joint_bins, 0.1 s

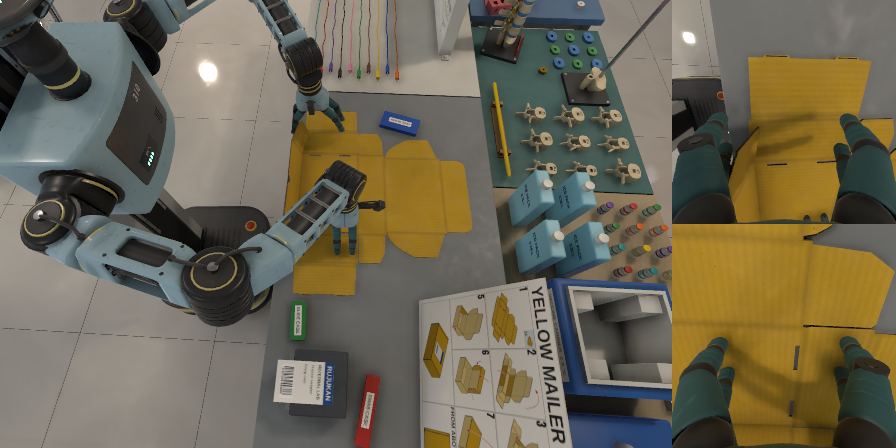R joints 94 26 -109 83 -84 73 -36, 519 -104 15, 0 0 -100, 3 -100 0, 112, tips 19 -66 131, 19 66 131, -19 66 131, -19 -66 131. L joints 97 53 -106 114 -95 76 60, 449 195 44, 8 0 -100, 100 -2 8, 112, tips 19 66 131, 19 -66 131, -19 -67 131, -19 66 131. Torso joints 582. Base. Camera 505 -448 825, -1 40 -92, 100 0 -1

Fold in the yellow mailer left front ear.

128 128 128 128 128 128 128 255 128 128 128 128 128 128 128 128 128 128 128 127 126 116 130 114 131 129 125 255 128 128 128 128 128 128 128 128 128 128 128 128 128 128 128 128
